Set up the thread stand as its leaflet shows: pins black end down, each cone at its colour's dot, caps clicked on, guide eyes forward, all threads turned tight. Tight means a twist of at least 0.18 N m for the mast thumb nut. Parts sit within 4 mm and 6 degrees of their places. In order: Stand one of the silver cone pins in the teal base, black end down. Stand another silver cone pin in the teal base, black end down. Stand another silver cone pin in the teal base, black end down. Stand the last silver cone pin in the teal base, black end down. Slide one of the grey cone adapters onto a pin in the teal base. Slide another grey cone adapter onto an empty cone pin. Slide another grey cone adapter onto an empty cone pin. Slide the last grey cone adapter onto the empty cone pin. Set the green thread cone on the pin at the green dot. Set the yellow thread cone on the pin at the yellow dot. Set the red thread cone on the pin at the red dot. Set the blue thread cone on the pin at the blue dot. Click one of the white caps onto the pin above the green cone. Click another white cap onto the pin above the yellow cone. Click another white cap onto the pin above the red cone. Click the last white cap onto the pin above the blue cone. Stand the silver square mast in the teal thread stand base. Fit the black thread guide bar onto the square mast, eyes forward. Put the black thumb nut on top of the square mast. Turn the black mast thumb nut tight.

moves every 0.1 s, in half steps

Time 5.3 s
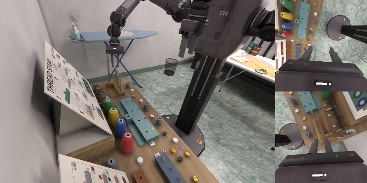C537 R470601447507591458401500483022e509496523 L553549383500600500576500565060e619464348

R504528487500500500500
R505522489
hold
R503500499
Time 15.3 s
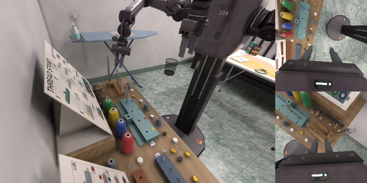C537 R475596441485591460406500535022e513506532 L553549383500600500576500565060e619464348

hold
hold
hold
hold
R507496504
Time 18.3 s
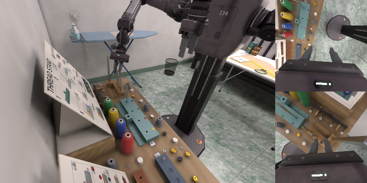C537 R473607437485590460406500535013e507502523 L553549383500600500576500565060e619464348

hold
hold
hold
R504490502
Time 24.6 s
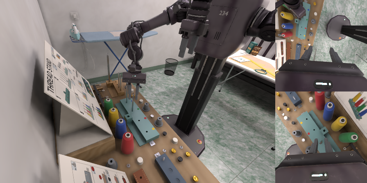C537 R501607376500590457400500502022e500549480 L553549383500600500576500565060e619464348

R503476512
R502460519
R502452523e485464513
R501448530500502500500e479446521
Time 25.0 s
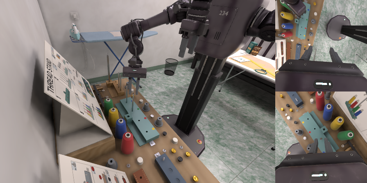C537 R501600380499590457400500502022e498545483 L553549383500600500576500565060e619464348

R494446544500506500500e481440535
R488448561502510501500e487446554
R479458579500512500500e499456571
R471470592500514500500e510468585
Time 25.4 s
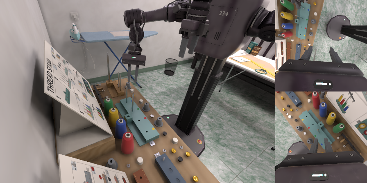C537 R498589392496590457400500509022e496533495 L553549383500600500576500565060e619464348

R465480599500518500500e520472592
R463490598501518498500
R462496597501518498500
R463502595502518501500
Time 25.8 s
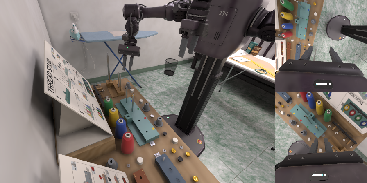C537 R489586414491590458403500522022e502527516 L553549383500600500576500565060e619464348

R463508589502516501500
R464516578500512500500
R469526558500510500500
R475534537502508501500
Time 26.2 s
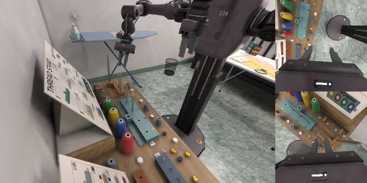C537 R481590431486590460405500532022e511521530 L553548383500600500576500565060e619464348

R484530514502506501500
R493524501500504500500
R500514496
R504506497
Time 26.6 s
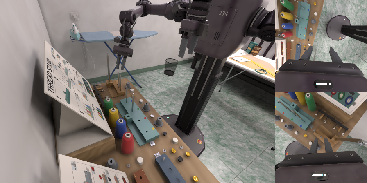C537 R478596433485591460406500535022e511521530 L553549383500600500576500565060e619464348

R503500499
R503500499
hold
hold
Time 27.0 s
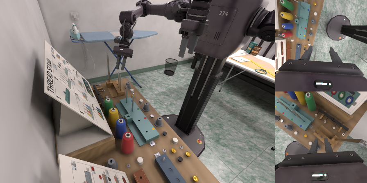C537 R478596433485591460406500535022e511521530 L553549383500600500576500565060e619464348

hold
R503500499
R500512496
R498526490
R495534487
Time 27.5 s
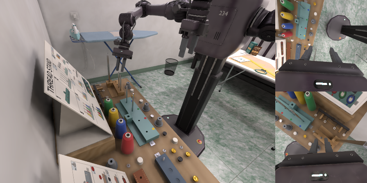C537 R478599432485591460406500535022e510523529 L553549383500600500576500565060e619464348

R495532487
R499528488
R501520489
R501510494
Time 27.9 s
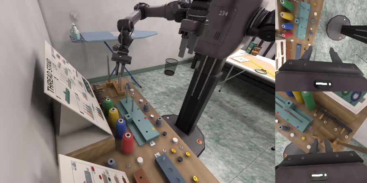C537 R477606429485591460406500535022e508526526 L553549383500600500576500565060e619464348

hold
hold
R504498502500500500478
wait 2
R503498499
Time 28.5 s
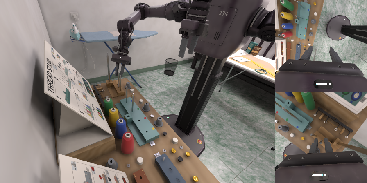C537 R477607429485591460406500535018e508526526 L553549383500600500576500565060e619464348

hold
hold
R503496499
R503486499
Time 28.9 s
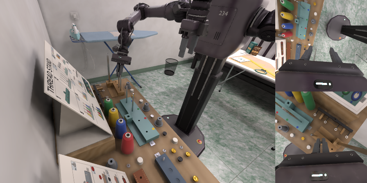C537 R477606429485591460406500535007e508526526 L553549383500600500576500565060e619464348

R503472499
R502464501
R503462499
R500456496
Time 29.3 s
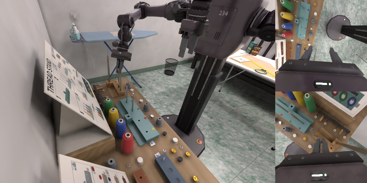C537 R477599428485591460406500535007e508525526 L553549383500600500576500565060e619464348

R497448488501498503500
R492448465500496500500
R490458442500494500500
R493470419500490500500
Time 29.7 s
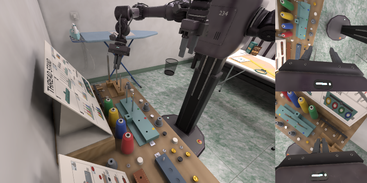C537 R474589419487591460405500532007e504527520 L553549383500600500576500565060e619464348

R501476402502490501500
R515484396502490501500
R526490397500488500500e470504405
R535492401500486500500e477492411
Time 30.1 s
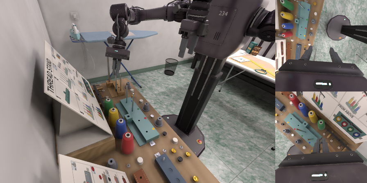C537 R477586396491591459403500523007e496531499 L553549383500600500576500565060e619464348

R542494405499488502500e483486412
R549500408499488502500e489488412
R555500411500486500500e496492413
R564504415500486500500
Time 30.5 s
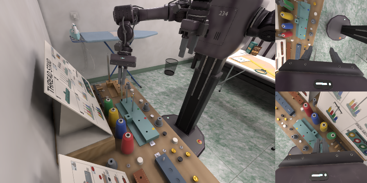C537 R488587376495591459401500513007e493528480 L553549383500600500576500565060e619464348

R570508421500488500500
R575514432500490500500
R579520443500490500500
R569530463499492502500
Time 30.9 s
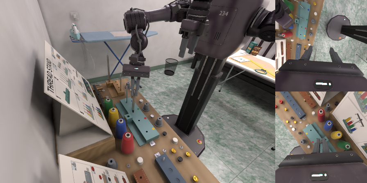C537 R504591362498591459400500505007e496531464 L553549383500600500576500565060e619464348

R554536480499494502500
R535534492498496499500
R518528500
R505514503
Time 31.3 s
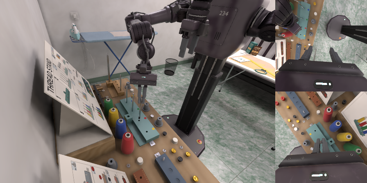C537 R510598360499591458400500502007e498535461 L553549383500600500576500565060e619464348

R501504503
hold
hold
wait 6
R503502504
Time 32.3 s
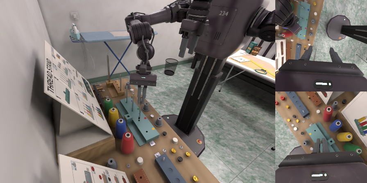C537 R510598360499591458400500502007e498535461 L553549383500600500576500565060e619464348

R503506504
R503510504
R501510503497500501500
R502510501
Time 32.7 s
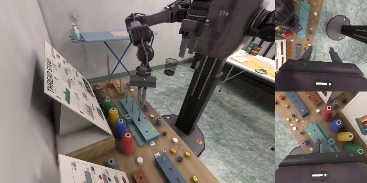C537 R510601360498590457400499503007e498536462 L553549383500600500576500565060e619464348

R504510502
R504508502
R502508501
R502508501
